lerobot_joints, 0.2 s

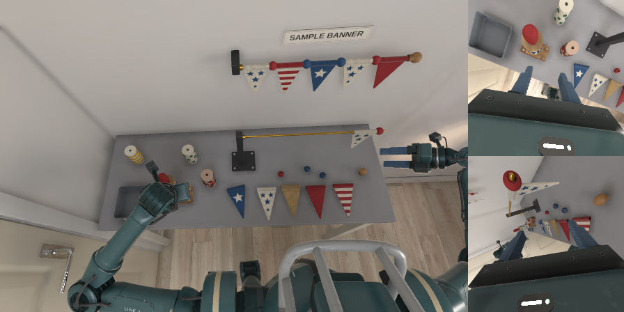R joints 29 61 -8 89 -64 85 27, 477 -329 193, 25 82 -51, -10 -50 -86, 86. L joints 49 82 -20 130 -92 104 53, 364 363 243, 35 7 -94, 19 -98 0, 52. Torso joints 404. Base. Camera 136 146 990, 42 4 -91, -2 -100 -5
{"right_j1.pos": 29.1, "right_j2.pos": 61.0, "right_j3.pos": -7.7, "right_j4.pos": 89.4, "right_j5.pos": -63.8, "right_j6.pos": 84.9, "right_j7.pos": 26.6, "right_grip.pos": 78, "left_j1.pos": 49.4, "left_j2.pos": 82.2, "left_j3.pos": -19.8, "left_j4.pos": 129.8, "left_j5.pos": -92.1, "left_j6.pos": 104.1, "left_j7.pos": 52.8, "left_grip.pos": 47, "t1.pos": 404.0, "forward.pos": 0.0, "left.pos": 0.0, "turn_left.pos": 0.0}

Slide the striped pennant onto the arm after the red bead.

{"right_j1.pos": 26.4, "right_j2.pos": 64.5, "right_j3.pos": -8.4, "right_j4.pos": 97.2, "right_j5.pos": -68.1, "right_j6.pos": 83.6, "right_j7.pos": 26.2, "right_grip.pos": 78, "left_j1.pos": 49.4, "left_j2.pos": 82.2, "left_j3.pos": -19.8, "left_j4.pos": 129.8, "left_j5.pos": -92.1, "left_j6.pos": 104.1, "left_j7.pos": 52.8, "left_grip.pos": 47, "t1.pos": 404.0, "forward.pos": -0.1, "left.pos": -0.1, "turn_left.pos": 0.0}
